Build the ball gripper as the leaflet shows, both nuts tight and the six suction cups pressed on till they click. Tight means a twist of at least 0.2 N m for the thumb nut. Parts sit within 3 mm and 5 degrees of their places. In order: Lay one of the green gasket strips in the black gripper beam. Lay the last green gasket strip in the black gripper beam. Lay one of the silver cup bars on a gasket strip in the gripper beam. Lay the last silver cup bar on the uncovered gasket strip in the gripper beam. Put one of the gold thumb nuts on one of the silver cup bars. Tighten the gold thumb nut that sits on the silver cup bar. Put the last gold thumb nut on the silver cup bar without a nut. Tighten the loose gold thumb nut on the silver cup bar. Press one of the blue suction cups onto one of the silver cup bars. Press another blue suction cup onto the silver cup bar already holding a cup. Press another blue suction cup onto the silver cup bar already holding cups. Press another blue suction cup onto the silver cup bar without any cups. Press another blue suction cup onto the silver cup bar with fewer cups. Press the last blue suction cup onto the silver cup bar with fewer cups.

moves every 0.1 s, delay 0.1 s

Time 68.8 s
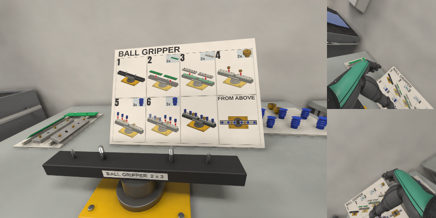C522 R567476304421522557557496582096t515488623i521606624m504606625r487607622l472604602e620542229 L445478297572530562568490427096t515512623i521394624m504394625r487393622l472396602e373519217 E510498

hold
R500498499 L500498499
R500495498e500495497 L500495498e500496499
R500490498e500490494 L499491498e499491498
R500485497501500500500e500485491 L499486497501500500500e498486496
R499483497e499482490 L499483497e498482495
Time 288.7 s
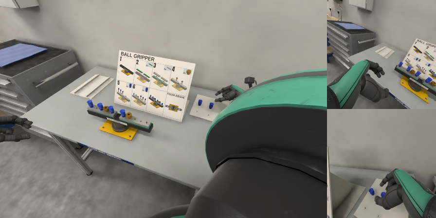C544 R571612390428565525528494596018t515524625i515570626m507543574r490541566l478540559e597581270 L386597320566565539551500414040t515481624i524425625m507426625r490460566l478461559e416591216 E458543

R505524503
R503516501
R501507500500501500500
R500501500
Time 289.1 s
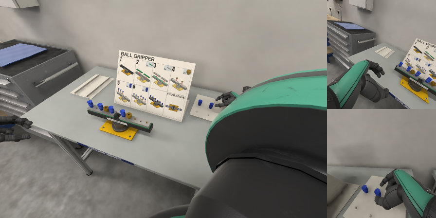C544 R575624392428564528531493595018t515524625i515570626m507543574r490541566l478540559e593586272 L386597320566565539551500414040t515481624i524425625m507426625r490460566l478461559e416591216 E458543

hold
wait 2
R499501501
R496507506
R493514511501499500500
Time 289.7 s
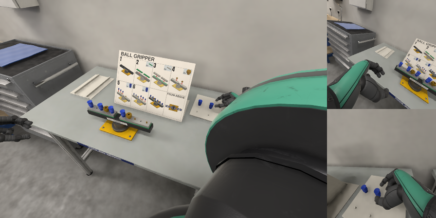C544 R575624393428564528532493595018t515524625i515570626m507543574r490541566l478540559e593586272 L386597320566564539551500414040t515481624i524425625m507426625r490460566l478461559e416591216 E458543

R490517511
R490516507
R494510503
hold
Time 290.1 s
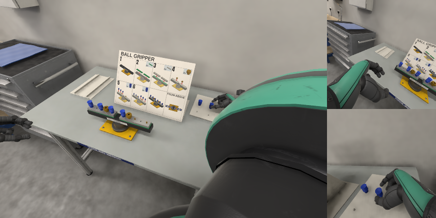C544 R572630396428563528531493595018t515524625i515570626m507543574r490541566l478540559e589589277 L386597320566565539551500414040t515481624i524425625m507426625r490460566l478461559e416591216 E458543

hold
hold
hold
Rt500506500i500494500
hold
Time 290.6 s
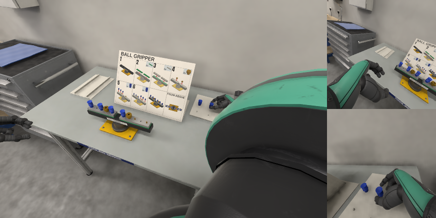C544 R571631397428564529531493595018t515524625i515570626m507543574r490541566l478540559e589589277 L386597320566564539551500414040t515481624i524425625m507426625r490460566l478461559e416591216 E458543

Rt500506500i500494500
Rt500505500i500494500
Rt500505500i500494500
Rt500502499i500497499
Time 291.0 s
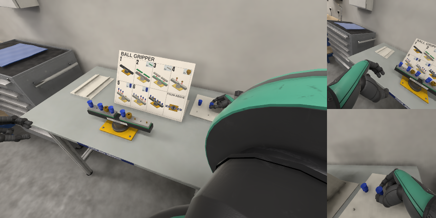C544 R571631397428564529531493595009t515530625i515564626m507543574r490541566l478540559e589589277 L386597320566564539551500414040t515481624i524425625m507426625r490460566l478461559e416591216 E458543

Rt501508497i501492497m500500499r500500499
Rt502515495i503486495m500500497r500500497l501500498
Rt502519494i503483494
Rm500500497r500500497l501501497
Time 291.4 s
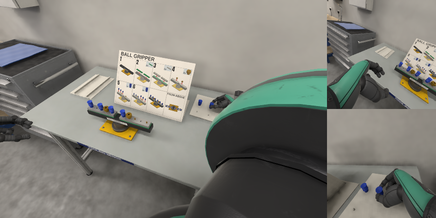C544 R571631397428564529531493595007t515531624i516561625m507543573r490541565l478540559e589589277 L386597320566564539551500414040t515481624i524425625m507426625r490460566l478461559e416591216 E458543

Ri502483494m500500497r500500497
Rm500500497l500500498
Rm500500497r500500497l500500498
hold
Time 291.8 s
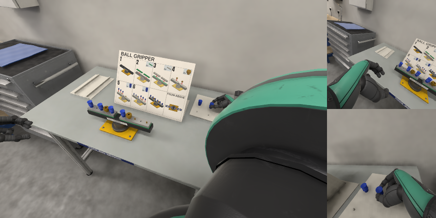C544 R571631397428564529531493595006t515532624i515561625m507544568r490541561l479540555e589589277 L386597320566564539551500414040t515481624i524425625m507426625r490460566l478461559e416591216 E458543

Rm500500497r500501497l500501498
R500497500e504496499
R500488500m500500497r500501497l500501498
R500476499
R498463498500499500500
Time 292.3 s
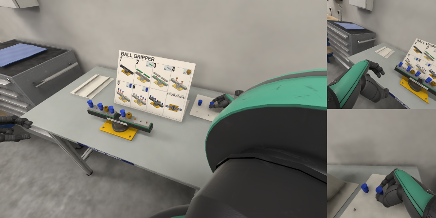C544 R571630396428563528531493595006t515532624i515561625m507544565r490541558l478541553e590588277 L386597320566564539551500414040t515481624i524425625m507426625r490460566l478461559e416591216 E458543

R494455495500497500500m500501499r500501499l500500499
R487452489500496500500
R479455482500495500500
R471461477500495501500
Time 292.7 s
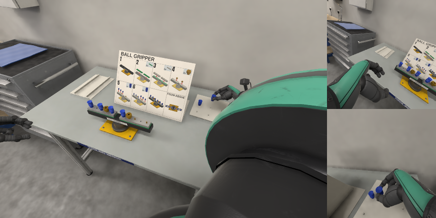C544 R568614394428564526528493596006t515532624i515561625m507544563r490542556l478542551e596582273 L386597320566564539551500414040t515481624i524425625m507426625r490460566l478461559e416591216 E458543

R465469474500494501500e509489481
R460478472500494501500e506492481
R457484471500494501500e503495483
R455492471500494501500e500499485
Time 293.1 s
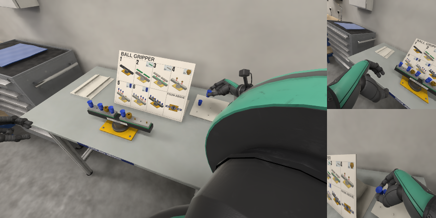C544 R557602385426564522522493597006t515532624i515561625m507545563r490542556l478542551e600577266 L386597320566564539551500414040t515481624i524425625m507426625r490460566l478461559e416591216 E458543

R453496473500494500500
R451499475500494500500
R450499476500494501500
R449499478500494501500
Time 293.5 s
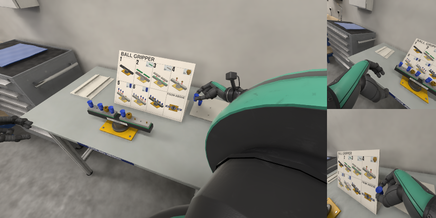C544 R536599372424564515514493599006t515532624i515561625m507545563r490542556l478542551e600578261 L386597320566564539551500414040t515481624i524425625m507426625r490460566l478461559e416591216 E458543

R448500479500494500500
R447499482500495500500
R446500483500495500500
R446500485500494500500
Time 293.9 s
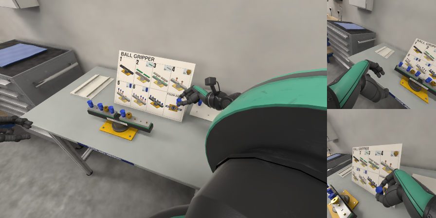C544 R516599363423563510507493600006t515532624i515561625m507545563r490542556l478542551e596583262 L386597320566565539551500414040t515481624i524425625m507426625r490460566l478461559e416591216 E458543

R445500487500494500500
R445499489500494500500
R446500491500495500500
R450503493500495500500e476516523
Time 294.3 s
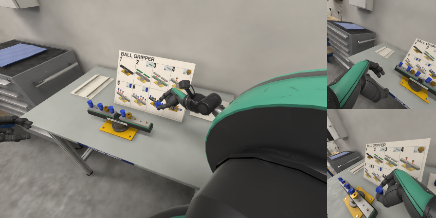C544 R494598357422563504499492600006t515532624i515561625m507545563r490542556l478542551e587592269 L386597320566565539551500414040t515481624i524425625m507426625r490460566l478461559e416591216 E458543

R456507494500495500500
R464511496500496500500
R472515497500497500500
R482517498500498501500
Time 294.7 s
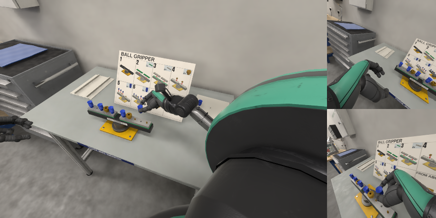C544 R476601355422563499493492599006t515532624i515561625m507545563r490542556l478542551e578598277 L386597320566565539551500414040t515481624i524425625m507426625r490460566l478461559e416591216 E458543

R490516499500498501500
R496510500
hold
hold
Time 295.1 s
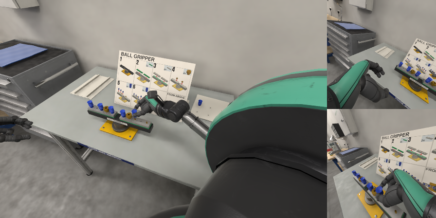C544 R471607355422563497490492599006t515532624i515561625m507545563r490542556l478542551e574599278 L386597320566564539551500414040t515481624i524425625m507426625r490460566l478461559e416591216 E458543

hold
R500502498499500499500
R499504497499499498500
R499506497
R499506499
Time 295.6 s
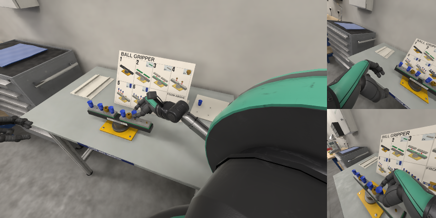C544 R471608354423563496490493599006t515532624i515561625m507545563r490542556l478542551e574600278 L386597320566564539551500414040t515481624i524425625m507426625r490460566l478461559e416591216 E458543

R500505499
hold
hold
hold
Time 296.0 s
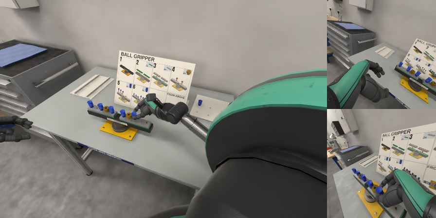C544 R470610354423564496489493599006t515532624i515561625m507545563r490542556l478542551e574600277 L386597320566564539551500414040t515481624i524425625m507426625r490460566l478461559e416591216 E458543

R500503500
R500505500
R500507500
R500508499
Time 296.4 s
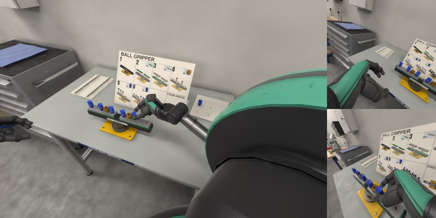C544 R470610354423564496489493599006t516532624i515561625m507545563r490542556l478542551e574600277 L386597320566564539551500414040t515481624i524425625m507426625r490460566l478461559e416591216 E458543

R500509499
R500510499
hold
hold
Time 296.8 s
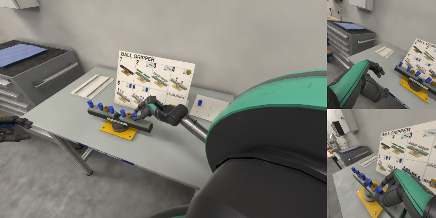C544 R470612354423563496489493599006t517532624i515561625m507545563r490542556l478542551e574600277 L386597320566564539551500414040t515481624i524425625m507426625r490460566l478461559e416591216 E458543

R500503500
R500500500
hold
hold
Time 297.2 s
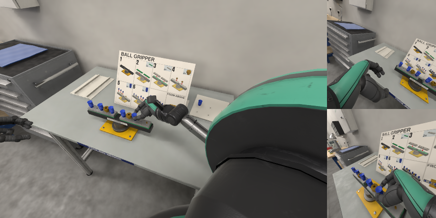C544 R471611354423564496489493599006t516532624i515561625m507545563r490542556l478542551e574600277 L386597320566564539551500414040t515481624i524425625m507426625r490460566l478461559e416591216 E458543

hold
R500499500
R500498500t499517494r500501499
R500497500
hold
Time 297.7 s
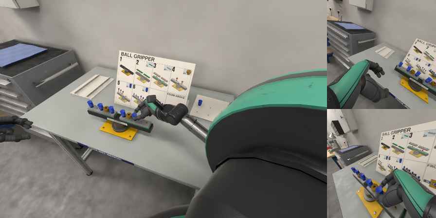C544 R471611354423564496489493599006t516532624i515561625m507545563r490543556l478542551e574600277 L386597320566564539551500414040t515481624i524425625m507426625r490460566l478461559e416591216 E458543

hold
hold
R500499500t500509497i501491497
R500500500t501500500i500499500
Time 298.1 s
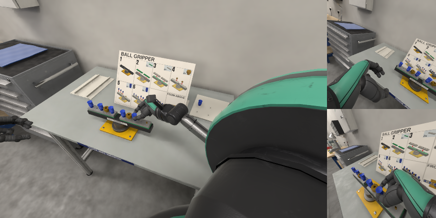C544 R470611354423564496489494599006t515532624i515561625m507545563r490543556l478542551e574600277 L386597320566564539551500414040t515481624i524425625m507426625r490460566l478461559e416591216 E458543

Rt500499500i500501500
Rt500499500i500502500
Rt500499500i500502500
Rt500498500i500503500
Rt500494500i499506500m500500502r500498504l500499503
Ri500506500m500499507
Rm499498508r500498507l501498506
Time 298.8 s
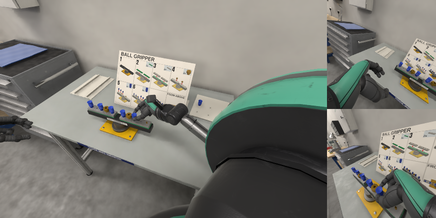C544 R470611354423564496489493599012t515528624i515565625m507545563r490543556l478542551e574600277 L386597320566564539551500414040t515481624i524425625m507426625r490460566l478461559e416591216 E458543

Rm499499507
R500492500m499500504l500500503
R501481500m500500502r500500502l500500502
R511475499500501500500m500501502r500500502
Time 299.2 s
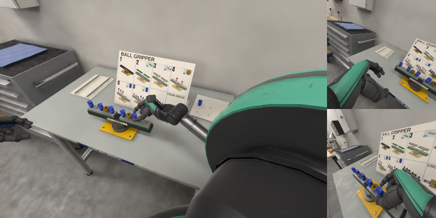C544 R470610354423564496489493599019t515523624i515571626m506543572r490541563l478539557e574600277 L386597320566564539551500414040t515481624i524425625m507426625r490460566l478461559e416591216 E458543

R528478498500502500500r500500502
R544486497499503500500r500500502l501500501
R553493498500503500500
R557498501500504500500
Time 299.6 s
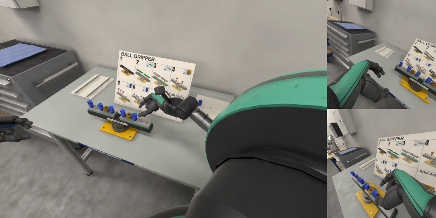C544 R480602353423564498492494599019t515523624i515571626m506544574r490540565l478539559e581596274 L386597320566564539551500414040t515481624i524425625m507426625r490460566l478461559e416591216 E458543

R558500504500504500500
R557500508500504501500e533466478
R556500511500503501500e530465484
R556500515500503500500e522471487
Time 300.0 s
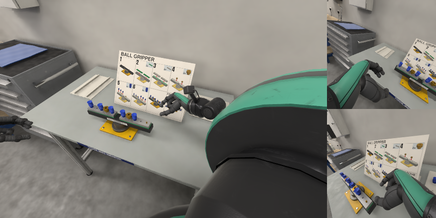C544 R502602354423564502497494600019t515523624i515571626m506544574r490541566l479539559e595584264 L386597320566564539551500414040t515481624i524425625m507426625r490460566l478461559e416591216 E458543

R554500519500504500500e507489487
R552500523500504500500e495505489
R550501526500503500500e494508497
R547500529500503500500e499503508
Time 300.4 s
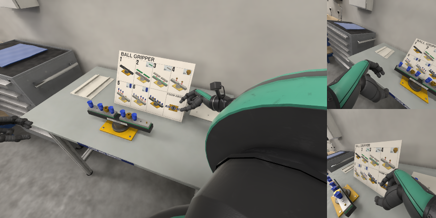C544 R521602360423564505501494600019t515523624i515571626m506544574r490541566l479539559e599578259 L386597320566564539551500414040t515481624i524425625m507426625r490460566l478461559e416591216 E458543

R545501533500504500500e502500516
R542503536500504500500e501501521
R540506539500504500500e499502526
R536512540500504500500e497503529
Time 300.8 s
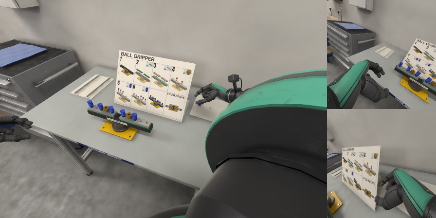C544 R542602375423563509506494600019t515523624i515571626m506544574r490541566l479539559e599579264 L386597320566564539551500414040t515481624i524425625m507426625r490460566l478461559e416591216 E458543

R532519539500504500500e494505531
R526526536500503499500e491506529
R521530531500503499500e488508527
R514532523500503499500e487509521
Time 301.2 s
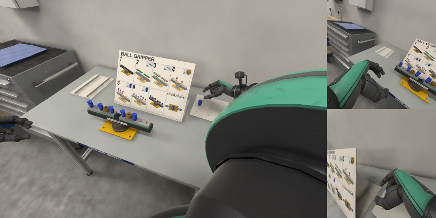C544 R555609391423563512510494599019t515523624i515571626m506544574r490541566l479539559e597581277 L386597320566565539551500414040t515481624i524425625m507426625r490460566l478461559e416591216 E458543

R509532515500503499500e488510514
R505528509501503499500e490508509
R503523505e491507506
R501515503e494505503
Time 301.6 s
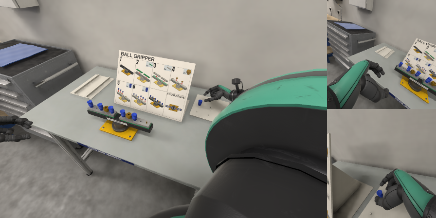C544 R560621399424563515514493599019t515523624i515571626m506544574r490541566l479539559e592585284 L386597320566565539551500414040t515481624i524425625m507426625r490460566l478461559e416591216 E458543

Re497503501
R500502500
hold
hold
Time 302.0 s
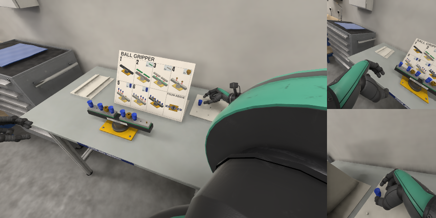C544 R560625400424564516515493599019t515523624i515571626m506544574r490541566l479539559e590586285 L386597320566564539551500414040t515481624i524425625m507426625r490460566l478461559e416591216 E458543

R496506505
R491513510
R489517510
R490515506
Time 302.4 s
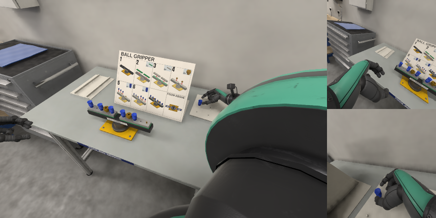C544 R558628402424564516514493599019t515523624i515571626m506544574r490541566l479539559e588587287 L386597320566565539551500414040t515481624i524425625m507426625r490460566l478461559e416591216 E458543

R494509502
R498503500
hold
hold
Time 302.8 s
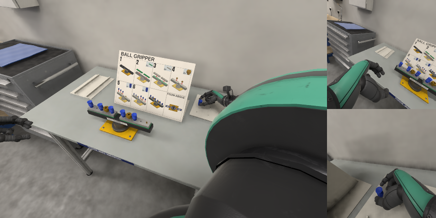C544 R556631403424564516515493599019t515523624i515571626m506544574r490541566l479539559e585589289 L386597320566564539551500414040t515481624i524425625m507426625r490460566l478461559e416591216 E458543

hold
Rt501505500i500495500
hold
Rt500505500i499494500
Rt500504500i500494500
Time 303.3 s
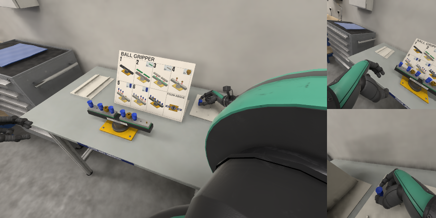C544 R556631403425564516515493599013t515527624i516567626m506544574r490541566l479539559e586589289 L386597320566564539551500414040t515481624i524425625m507426625r490460566l478461559e416591216 E458543

Rt500504500i500494500
Rt500504500i501494500
Rt500502499i500496499
Rt501509497i502490496m500500498r500500498l500500499
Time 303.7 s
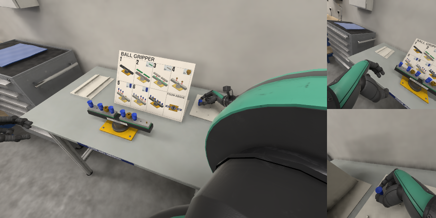C544 R556631403425564516515493599008t515530625i515562626m506544574r490541566l479539559e586589289 L386597320566564539551500414040t515481624i524425625m507426625r490460566l478461559e416591216 E458543

Rt501515495i502484494m500500497r500500497l500500497
Rt502518494i503483494m500500497
Rm500500497r500500497l501500497
Rm500500497r500500497
